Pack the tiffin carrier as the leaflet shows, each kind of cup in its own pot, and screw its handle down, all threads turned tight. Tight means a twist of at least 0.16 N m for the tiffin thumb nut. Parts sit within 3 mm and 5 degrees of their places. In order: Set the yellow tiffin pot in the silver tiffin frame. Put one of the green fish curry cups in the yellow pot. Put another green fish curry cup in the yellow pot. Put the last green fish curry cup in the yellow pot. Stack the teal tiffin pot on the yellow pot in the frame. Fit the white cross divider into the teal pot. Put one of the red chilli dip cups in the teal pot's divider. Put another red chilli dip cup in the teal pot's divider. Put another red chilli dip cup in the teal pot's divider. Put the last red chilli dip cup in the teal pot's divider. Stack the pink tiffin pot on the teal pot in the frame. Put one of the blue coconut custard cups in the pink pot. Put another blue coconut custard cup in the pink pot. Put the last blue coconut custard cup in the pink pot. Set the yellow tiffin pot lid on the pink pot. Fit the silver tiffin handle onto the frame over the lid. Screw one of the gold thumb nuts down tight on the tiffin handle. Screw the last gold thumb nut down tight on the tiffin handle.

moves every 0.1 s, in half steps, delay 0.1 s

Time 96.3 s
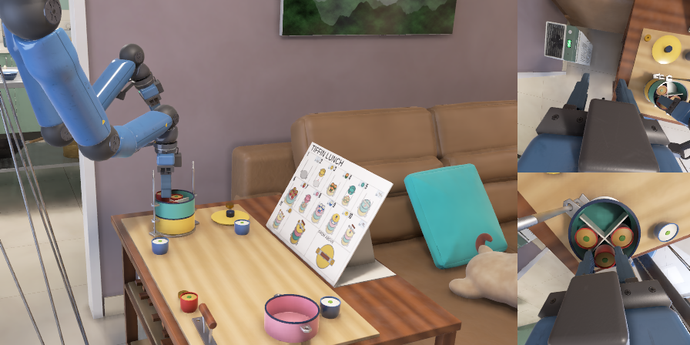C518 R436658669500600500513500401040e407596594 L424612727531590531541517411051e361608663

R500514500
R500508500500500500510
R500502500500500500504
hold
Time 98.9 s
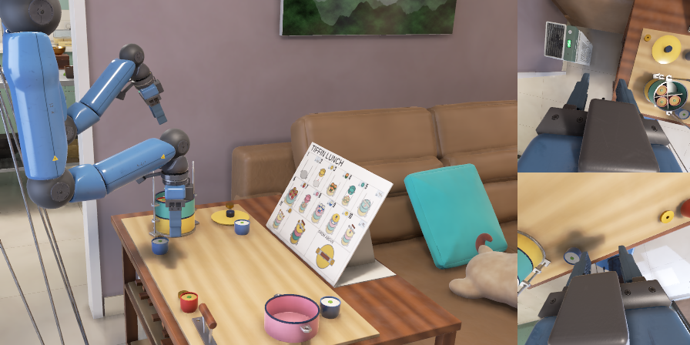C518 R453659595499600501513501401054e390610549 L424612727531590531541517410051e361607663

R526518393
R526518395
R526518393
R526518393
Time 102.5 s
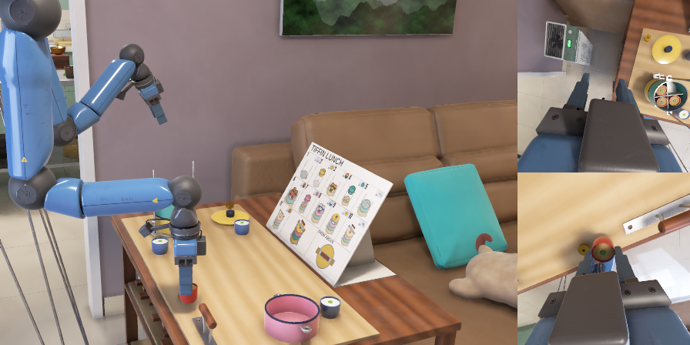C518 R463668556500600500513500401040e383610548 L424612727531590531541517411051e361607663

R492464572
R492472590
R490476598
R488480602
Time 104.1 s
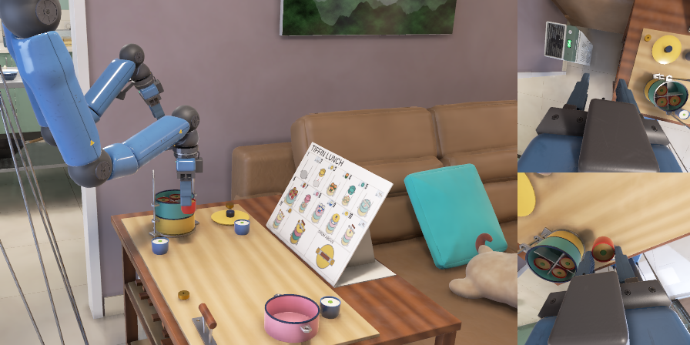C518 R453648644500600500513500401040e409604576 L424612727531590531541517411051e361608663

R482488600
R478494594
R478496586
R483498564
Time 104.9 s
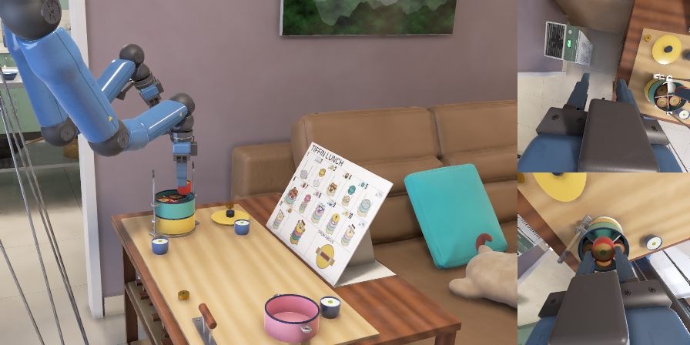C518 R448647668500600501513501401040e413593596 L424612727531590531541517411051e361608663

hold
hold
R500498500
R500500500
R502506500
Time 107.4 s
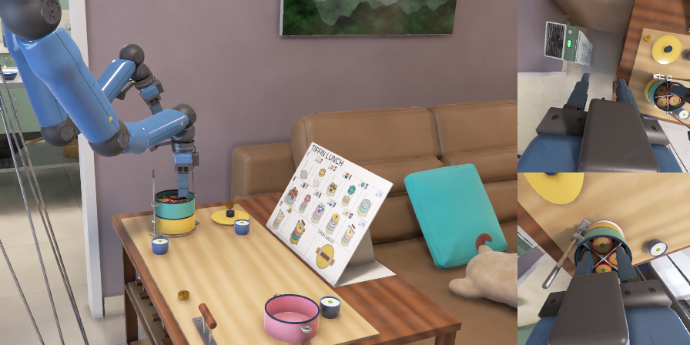C518 R449652667500600501512501401044e413594595 L424612727531590531541517411051e361607663

R523476448498514500500
R532494425498520500500
R540506411500526500475
R544512403500528500500
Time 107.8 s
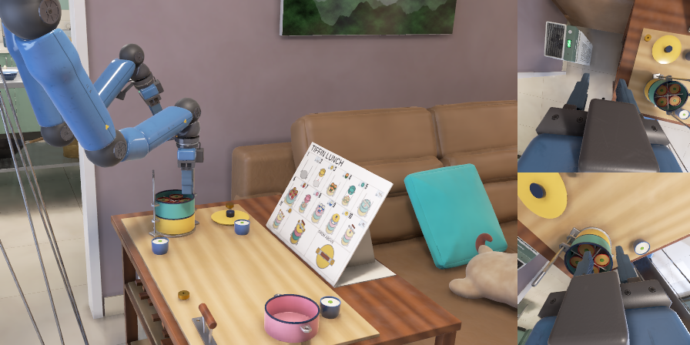C518 R456649652500600501498501400044e413600584 L424612727531590531541517410051e361608663

R544514403500526500500
R542514403498526500500
R542514405498526500500
R544514405498526500500
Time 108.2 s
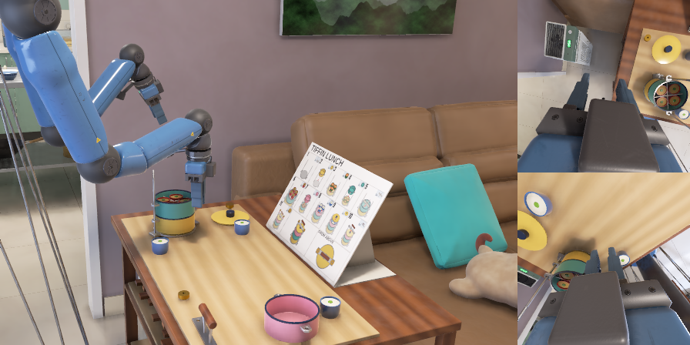C518 R465652630500600501478501403019e411604572 L424612727531590531541517410051e361607663

R544514403500528500500
R542512405500528500500
R542512403498526500500
R544512403498526498500
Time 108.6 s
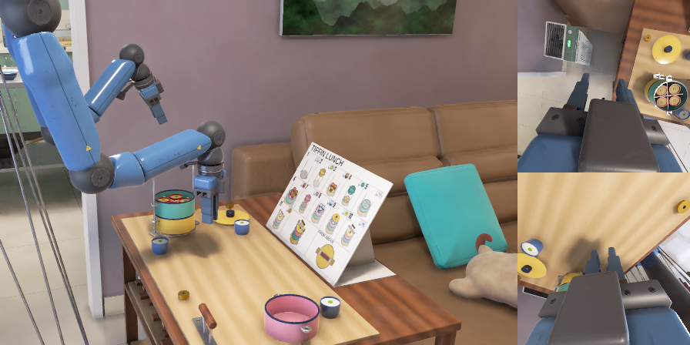C518 R475655609499600501458501409019e410606563 L424612727531590531541517411051e361607663

R544514405498526498500
R544514405498526500500
R544512405500526500500
R544512405500526500500
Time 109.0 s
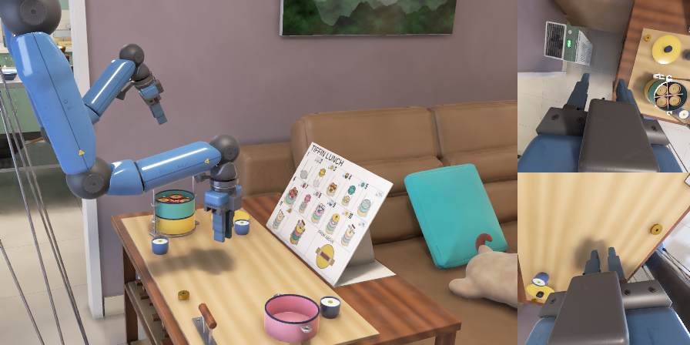C518 R485658588500600501441501419019e411607558 L424612727531590531541517410051e361608663

R542514403498526500500
R542512403498528498500
R544512403498528498500
R544512405500526500500
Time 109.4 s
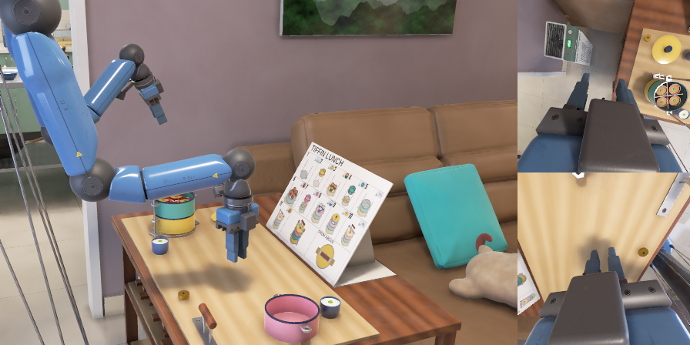C518 R494661567500600501425500434019e415606553 L424612727531590531541517410051e361608663

R544512405500526500500
R544512405498526500500
R544512405498526498500
R542510409498526498500
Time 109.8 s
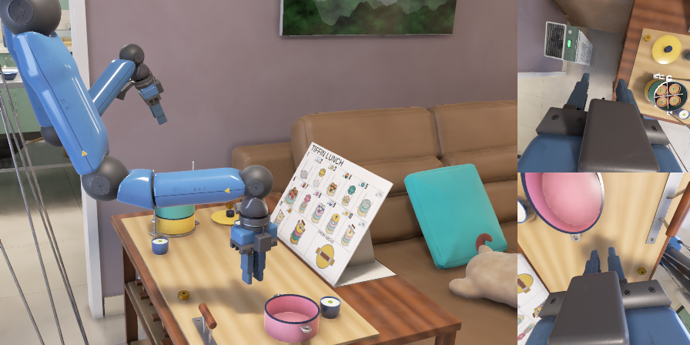C518 R505664543500600501412500452019e424603548 L424612727531590531541517410051e361608663

R538510415498524500500
R529506437500516500500
R517504462500510498500
R508502482
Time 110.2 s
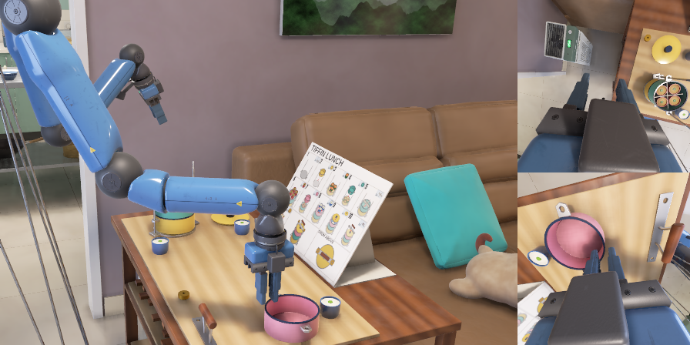C518 R510666532500600501408500462019e431600543 L424612727531590531541517411051e361608663

R502500494498502500500
R500498500
hold
hold
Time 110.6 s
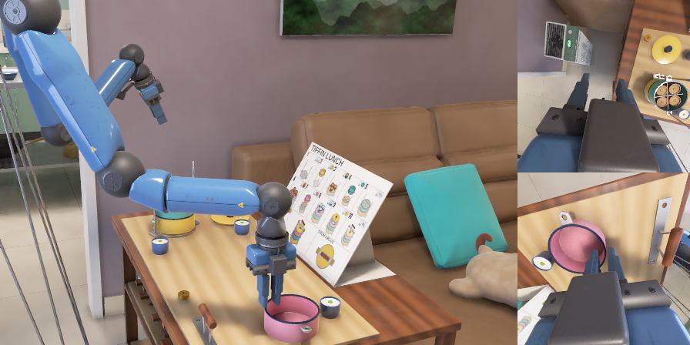C518 R510666531500600500407500463019e432599543 L424612727531590531541517411051e361608663

hold
R498508500
R498518502500498500500
R498526502
R498532500500498500500
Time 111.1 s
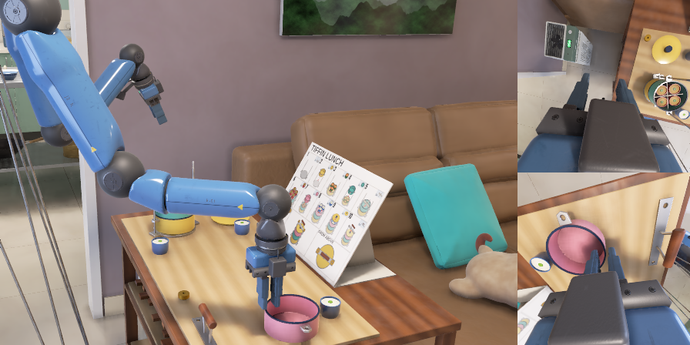C518 R510669531500600500408500462019e432599543 L424612727531590531541517411051e361608663

R500534500
R500530500
R500520500
R500512500
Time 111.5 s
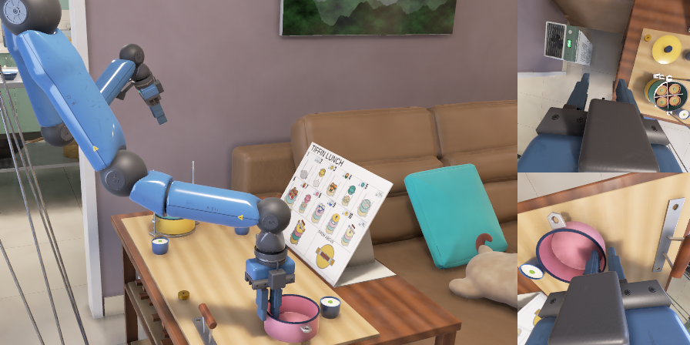C518 R510676531500600500408500461019e433599543 L424612727531590531541517411051e361608663

hold
hold
R498500500500500500481
hold
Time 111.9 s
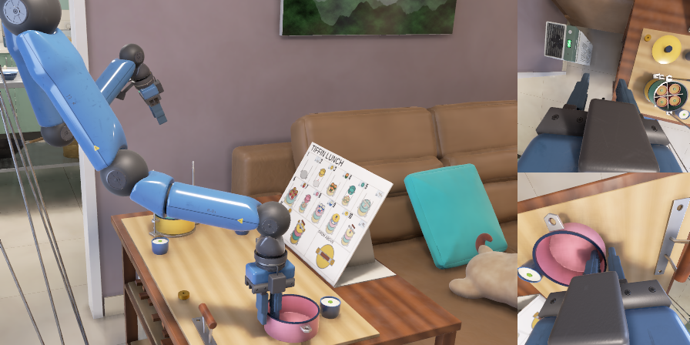C518 R510677531500600500408500461019e433599543 L424612727531590531541517411051e361608663

R500500500
hold
hold
hold
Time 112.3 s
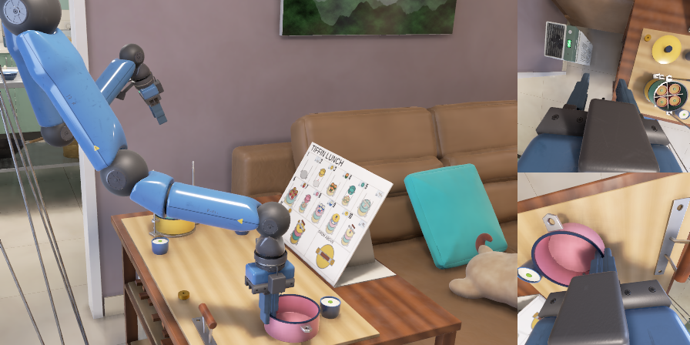C518 R510677531500600500408500461004e433599543 L424612727531590531541517411051e361608663

hold
hold
R500486500
R498470502
R496452510500494498500
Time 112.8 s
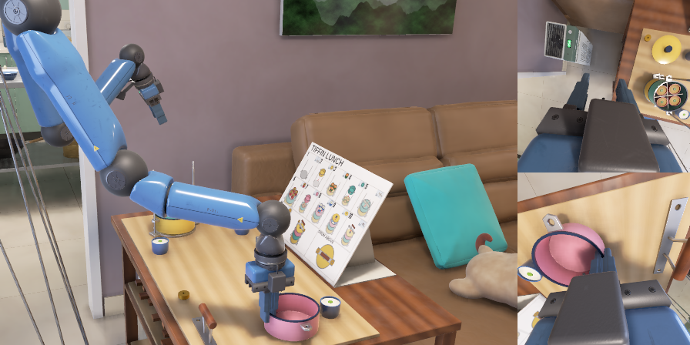C518 R510674531500600500408500461004e433599543 L424612727531590531541517411051e361608663

R489440524500488498500
R477446550500478500500
R466458575500466500500
R458468591502460500500
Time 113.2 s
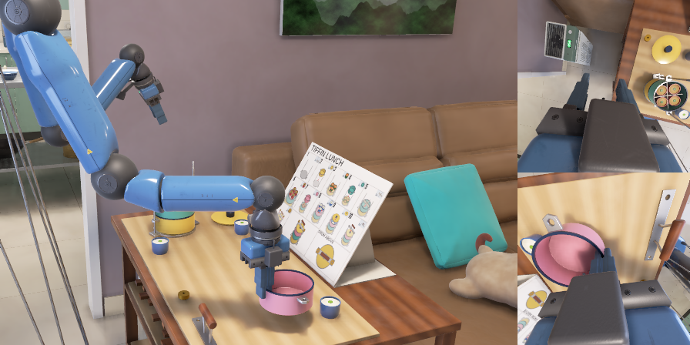C518 R505663542500600500416500446004e425603547 L424612727531590531541517411051e361608663

R458472597502458500500
R456474599500456502500
R456474597500456502500
R456474597502456500500
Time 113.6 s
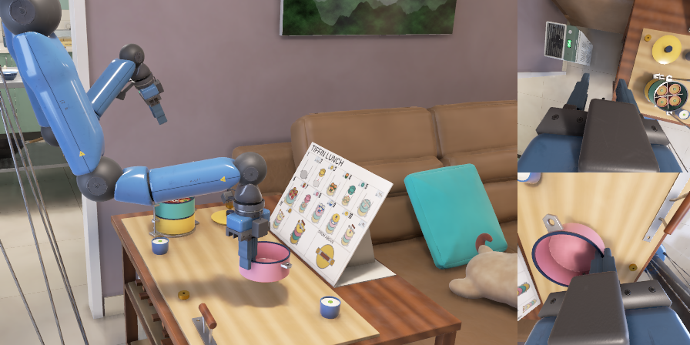C518 R496657563500600500437500422004e417606553 L424612727531590531541517411051e361607663

R456474599502456500500
R456472599502454500500
R456472599502454500500
R456474599500456500500
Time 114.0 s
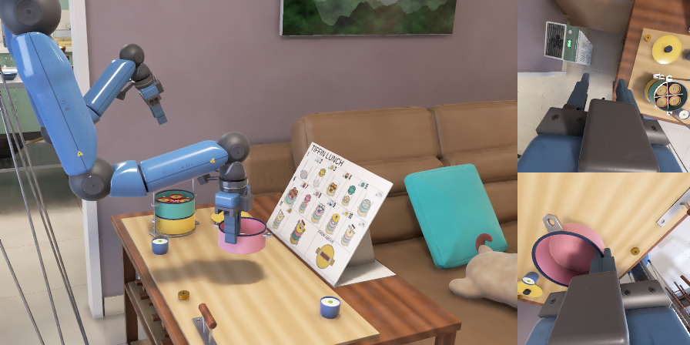C518 R485650587500600500471500404004e412607557 L424612727531590531541517411051e361607663

R456474599500456500500
R456472599502456500500
R458472599502456500500
R458472599502456502500
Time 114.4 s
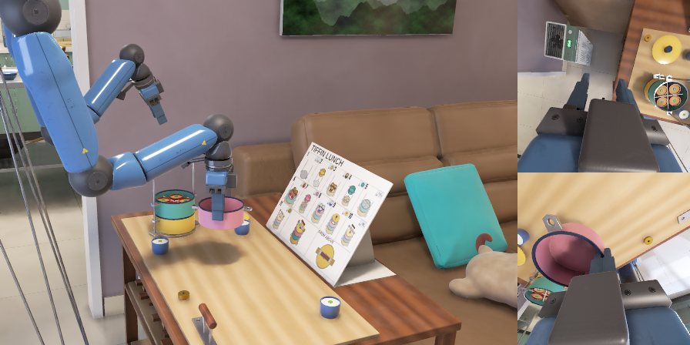C518 R477645605501600500500500400004e411606563 L424612727531590531541517411051e361608663

R456472599502456502500
R456472599502456500500
R456474599500456500500
R456472599500456500500
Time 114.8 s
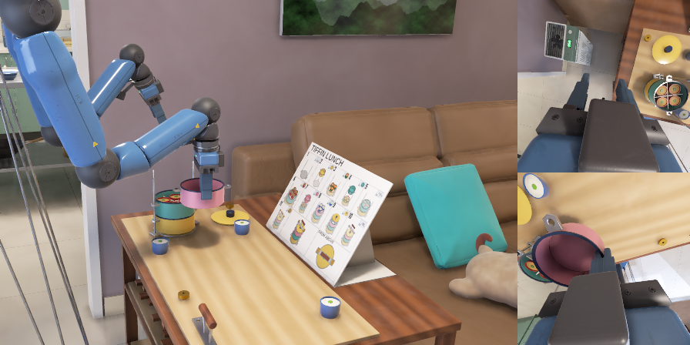C518 R467640627500600499533499406004e413604573 L424612727531590531541517411051e361608663

R456472597502456500500
R458472593502458502500
R462474585502462502500
R471480565502472500500
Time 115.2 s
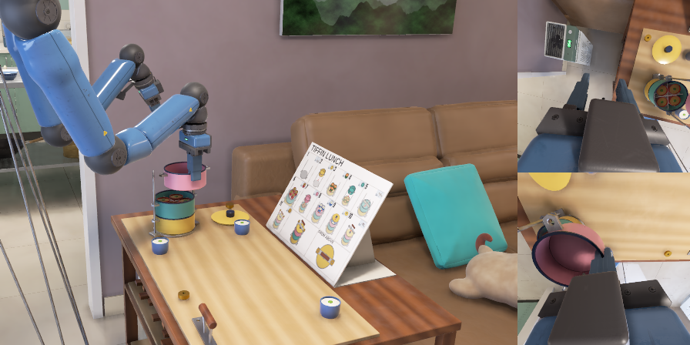C518 R458634647500600500561500421004e414599585 L424612727531590531541517411051e361607663

R483488540502482500500
R492494518502490500500
R496496506
hold
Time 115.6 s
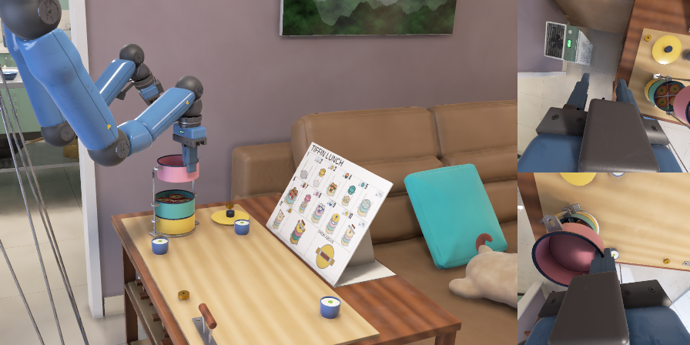C518 R455633653501600500568500427004e414597588 L424612727531590531541517411051e361608663

hold
hold
hold
R496500504500500502500
R492500508
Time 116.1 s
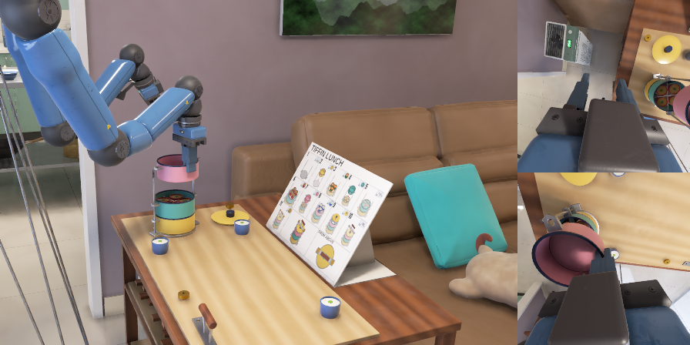C518 R455633653500600500568500427004e414597588 L424612727531590531541517411051e361608663

R486500514
R484502518
R486506516
R490512510502500502500
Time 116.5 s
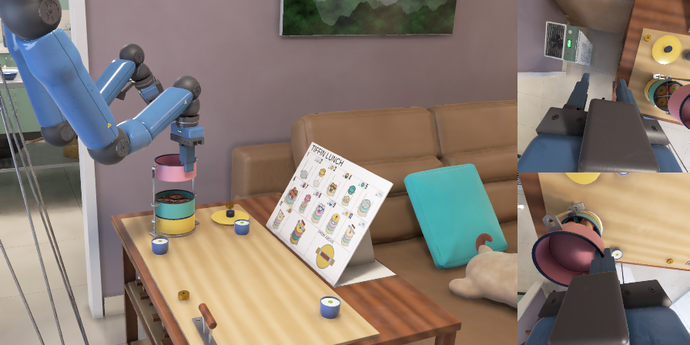C518 R452634657500600500568500427004e414596590 L424612727531590531541517411051e361607663

R494518504
R498528500
R500542498
R500552500
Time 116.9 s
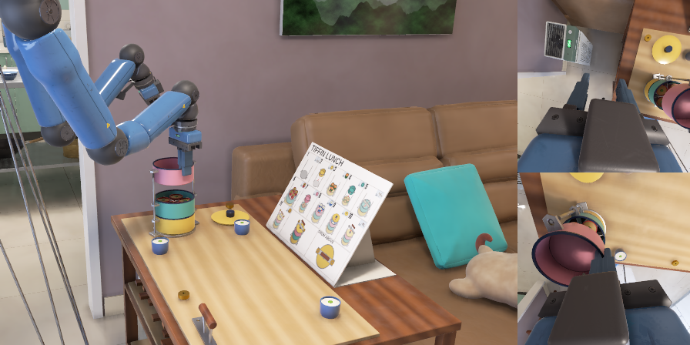C518 R452639657499600501568501426004e413597589 L424612727531590531541517411051e361608663

R500550500
R500538500
R500524500
R500512500500500500514
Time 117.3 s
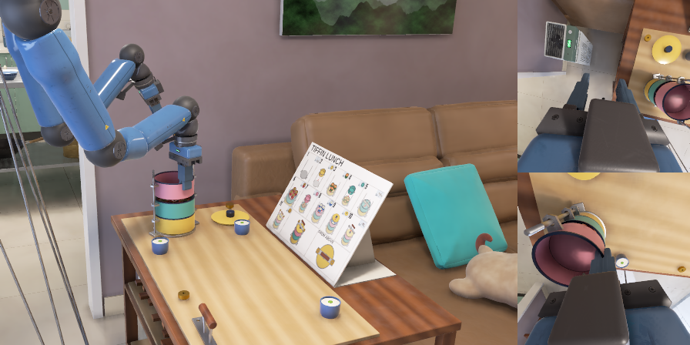C518 R452649657499600501568501426004e412598588 L424612727531590531541517411051e361608663

hold
hold
hold
R500500500
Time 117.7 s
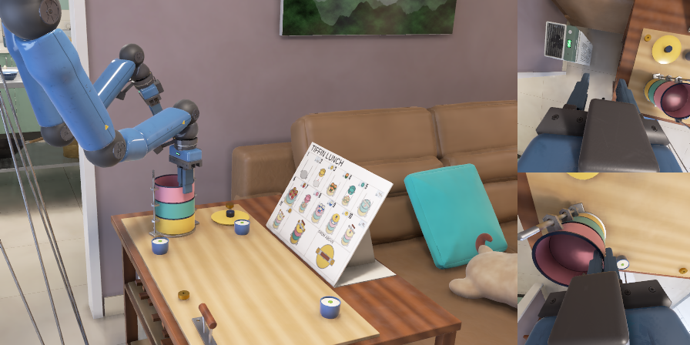C518 R452650657499600500568501426018e412598588 L424612727531590531541517411051e361607663

hold
hold
hold
R500492500
R500482500
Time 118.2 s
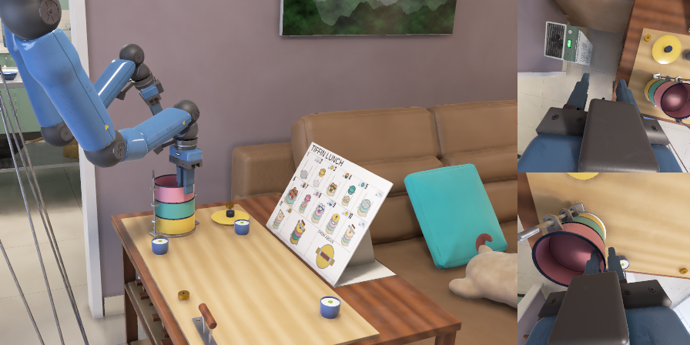C518 R452649657499600501568501426018e412598588 L424612727531590531541517411051e361608663

R500472500
R500468498
R506470492500498500500
R516476482500494500540
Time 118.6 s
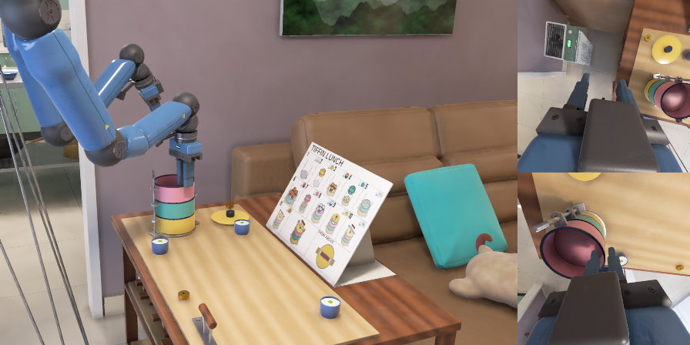C518 R452643657499600501568501427018e413598588 L424612727531590531541517411051e361608663

R533482461500486500540
R551484445500480500540
R563488431500476500540
R568490423500474498535
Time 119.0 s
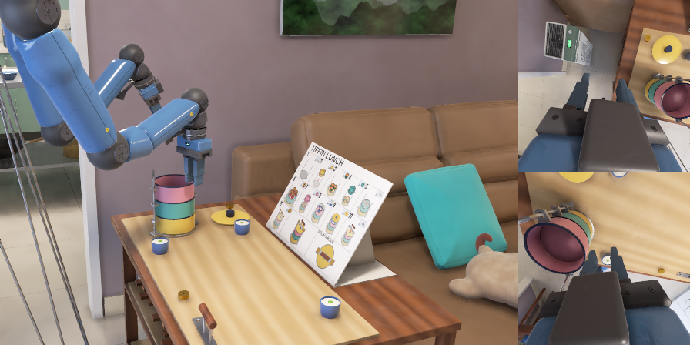C518 R462640646499600501578501437040e416599583 L424612727531590531541517410051e361607663

R570490421500472498500
R570490423498472500500
R568490423498472500500
R568488423500472498500
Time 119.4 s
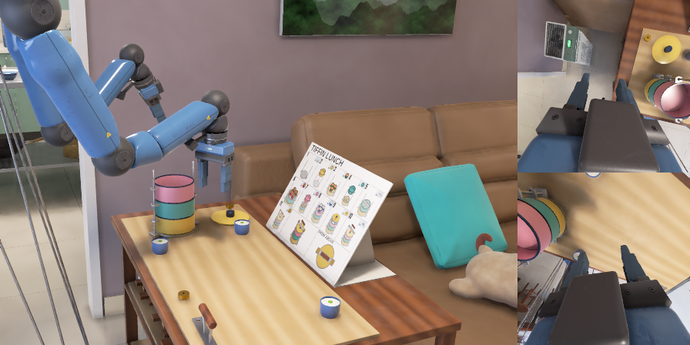C518 R478637628499600501589501455061e421600577 L424612727531590531541517411051e361608663

R570488423500472498500
R570490423498472500500
R570490423498472500500
R570488423500472498500
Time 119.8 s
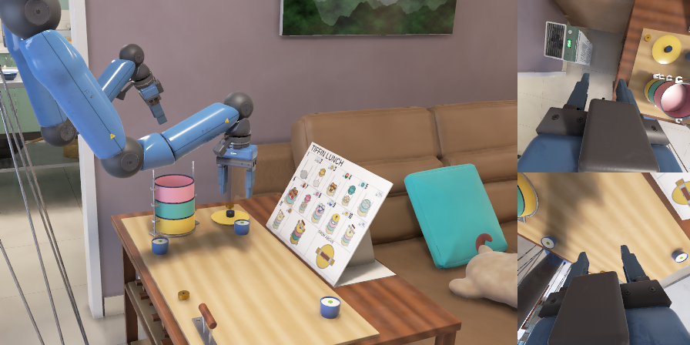C518 R493635611499600501597501475061e428598572 L424612727531590531541517411051e361608663

R570488423500472498500
R570490423498472498500
R570490423498472498500
R570488423500474498500
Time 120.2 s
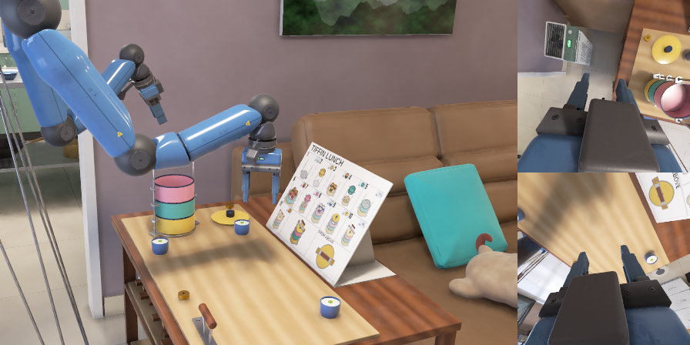C518 R509633594500600500600500496061e437595567 L424612727531590531541517411051e361608663

R568488423500474500500
R568488423500472500500
R570488423500472498500
R570488423498472498500
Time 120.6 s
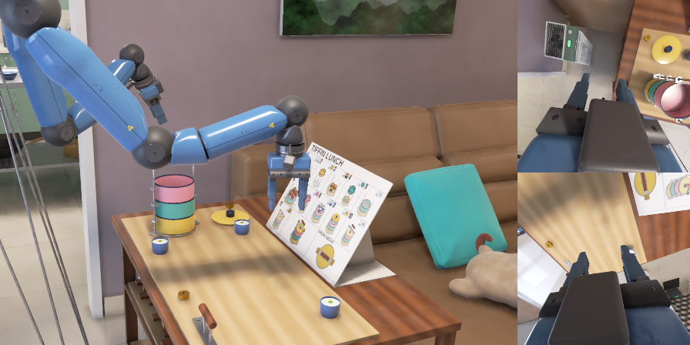C518 R524631577499600501599500517061e448588561 L424612727531590531541517411051e361608663

R570488423498472498500
R568488425500472498500
R566488427500474498500
R561490433500476498500
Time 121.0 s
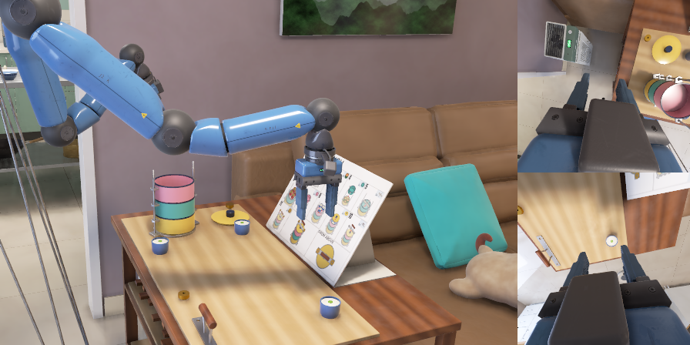C518 R541628558500600501592500540061e460576554 L424612727531590531541517411051e361608663

R545492449500482498500
R529494469500488500500
R514496488
hold
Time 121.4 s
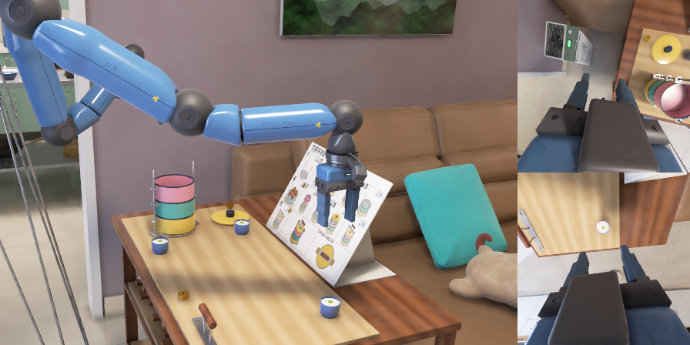C518 R547627552499600501589500546061e467567550 L424612727531590531541517411051e361607663

R498500500498500498500
hold
hold
L500500500
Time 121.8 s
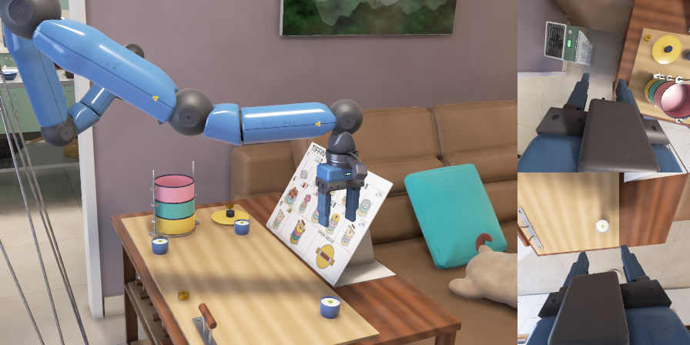C518 R547627552500600500589500547061e467568551 L424612727531590531541517411051e361607663

R500506500e500506500 L500506500e500508500
R500516502e500518500 L500518500e500518500
R500530502e500532500 L500530500e500532500
R500540500e500540500 L500540500e500540498
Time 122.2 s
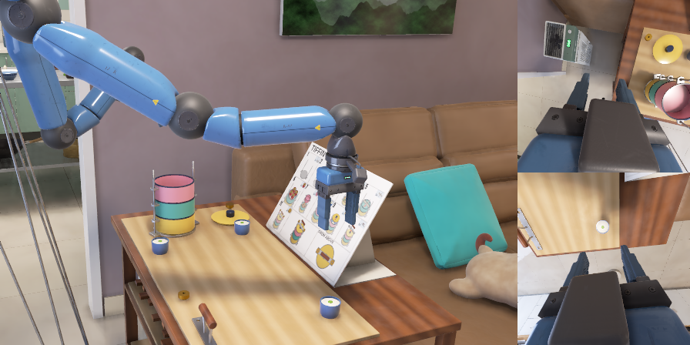C518 R547631552500600500589500547061e467571551 L424616727531590531541517411051e361611663

R500550500e500542500 L500550500e496544496
R500552500e500540500 L500552500e496544494
R500544500e500540500 L498544500e498542496
R500538500e500540500 L498538500e500540500
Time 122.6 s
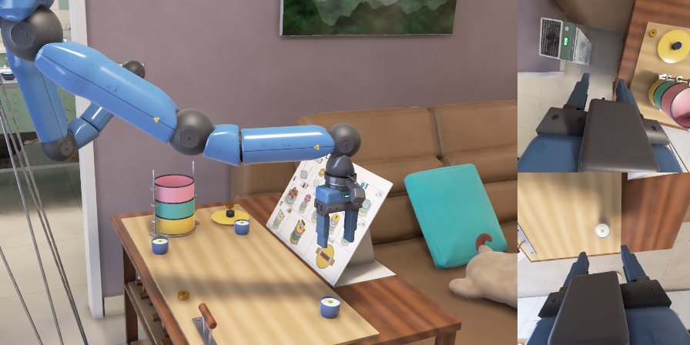C518 R547642552500600500589500546061e467580551 L424627727531590531541517411051e361621662

R500540500e500542500 L500540500e500540500
R498540500e500542500 L500540500e500542500
R500538500e500542500 L500538500e502540500
R500540500e500542500 L500540500e500542500
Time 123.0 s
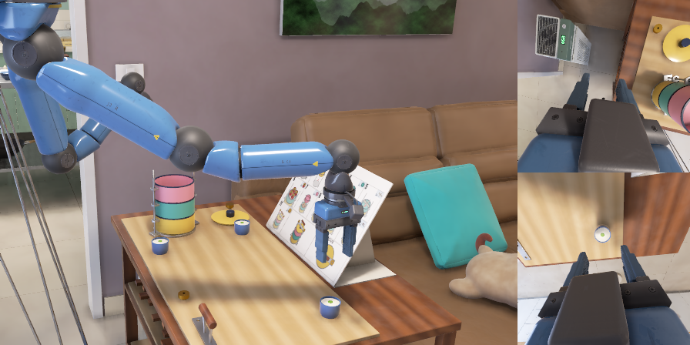C518 R547652553500600500589500546061e467589551 L424637727531590531541517411051e361630662

R500540500e500542500 L500540500e500542500
R498540500e500542500 L500540500e500542500
R498538500e500542498 L500538500e500540500
R500538500e500540498 L500538500e500540500
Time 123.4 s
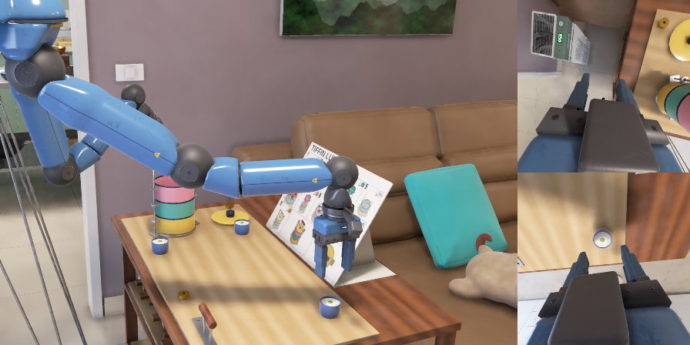C518 R547660553500600500589500546061e467599551 L424645727531590531541517411051e361639662

R500538500e500540498 L498538500e500540500
R500532500e500540498 L498532500e502540502
R500522500e500536500 L500522500e506534506
R500510500
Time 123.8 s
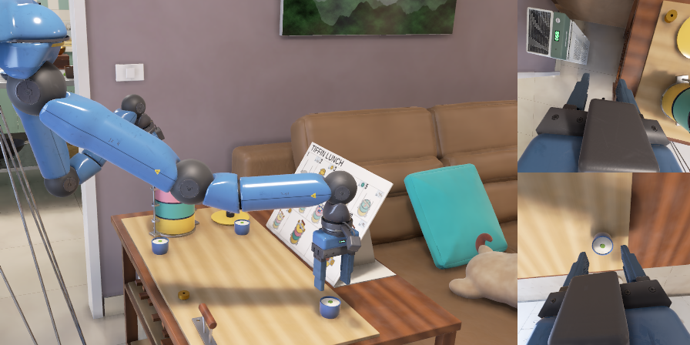C518 R547667553500600500589500546061e467607551 L424652727531590531541517411051e361647663

hold
hold
R498500498 L498502498
hold
